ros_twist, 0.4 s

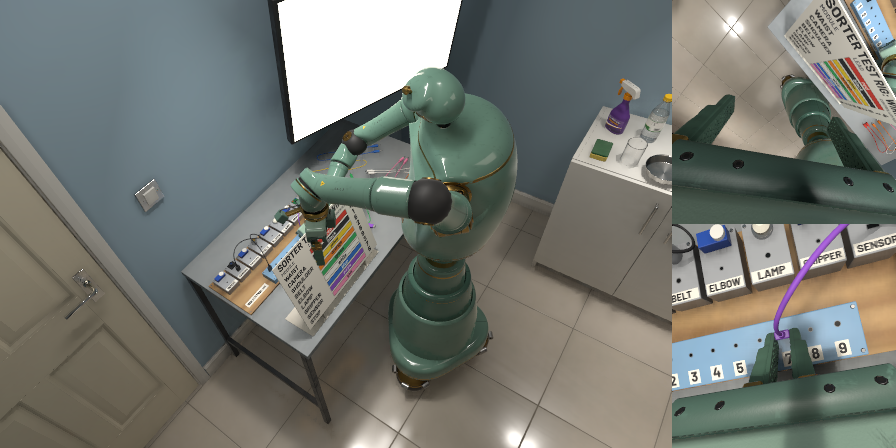R 518 -99 56, 42 -30 -86, -57 -82 0, 15. L 376 288 500, 0 0 -100, 0 -100 0, 110. Base. Camera 222 1044 1487, 9 -64 -77, -100 -3 -10

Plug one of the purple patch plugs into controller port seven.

right_twist: {linear: {x: 0.000, y: 0.000, z: 0.018}, angular: {x: 0.00, y: 0.01, z: 0.02}}
right_gripper: {position: 0.032}
left_twist: {linear: {x: 0.000, y: 0.000, z: 0.000}, angular: {x: 0.00, y: 0.00, z: 0.00}}
left_gripper: {position: 0.110}
cmd_vel: {linear: {x: 0.000, y: 0.000}, angular: {z: 0.000}}
